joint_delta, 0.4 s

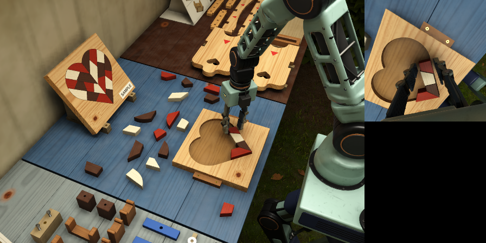R joints -5 26 -32 131 29 29 -5, 357 -141 855, 0 0 -100, -70 -71 0, 44. Torso joints 339. Base. Camera 174 709 1735, 28 -64 -71, -91 -41 1

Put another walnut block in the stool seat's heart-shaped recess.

R395498446461492554639500 B500500500
